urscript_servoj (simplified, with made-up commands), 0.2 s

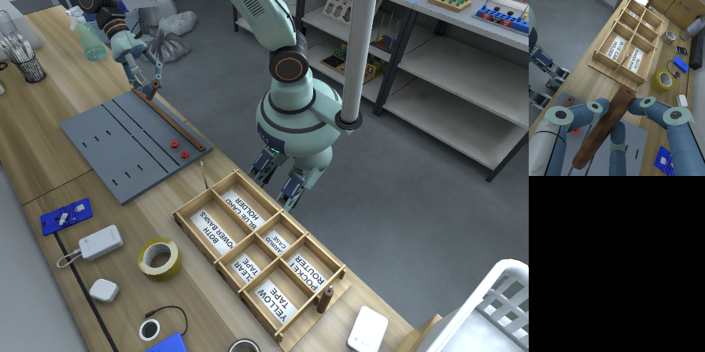R joints 43 18 96 38 96 -55, 348 -144 292, -2 73 -68, 100 2 0, 24, tips 0 -18 148, 17 12 147, -18 12 147. Torso joints 199. Base. Camera 604 620 810, -41 -47 -78, -75 66 0
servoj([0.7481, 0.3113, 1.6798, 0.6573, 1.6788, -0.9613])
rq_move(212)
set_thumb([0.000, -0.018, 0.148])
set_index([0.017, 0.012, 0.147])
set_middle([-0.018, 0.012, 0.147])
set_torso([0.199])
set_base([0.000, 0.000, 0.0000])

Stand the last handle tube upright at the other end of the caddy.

servoj([0.6828, 0.3064, 1.7725, 0.7671, 1.6976, -0.9608])
rq_move(239)
set_thumb([0.000, 0.001, 0.138])
set_index([0.012, -0.002, 0.142])
set_middle([-0.013, -0.001, 0.142])
